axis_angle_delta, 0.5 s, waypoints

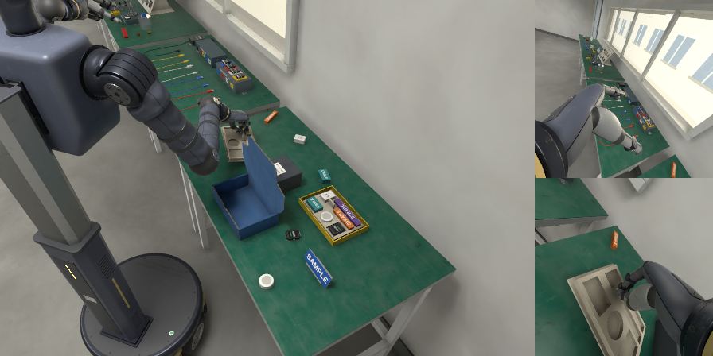R 563 -280 873, 5 -16 -99, 87 -47 12, 0, tips 13 50 120, 23 47 123, 6 62 126, -10 43 56, -22 42 51. L 513 150 1319, 64 -58 -50, -72 -69 -11, 96, tips 15 12 123, 23 -106 124, 6 -106 125, -10 -40 67, -21 -39 60. Base. Camera -530 -760 1753, 68 22 -69, 32 -95 1

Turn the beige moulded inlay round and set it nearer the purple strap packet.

right position: 0.2 3.2 -1.9; rotation: -0.33 -0.07 0.94 33.8; thumb: 0.7 2.6 -1.7; index: -0.4 -1.3 -0.7; middle: -0.1 -2.2 -1.2; ring: 0.0 0.0 -0.1; little: 0.1 -0.1 0.0
left position: 0.0 0.0 0.0; thumb: 0.0 0.0 0.0; index: -0.1 0.0 0.0; middle: 0.0 0.0 0.0; ring: 0.0 0.0 0.0; little: 0.0 0.1 0.0
base: 0.0 0.0 0.0
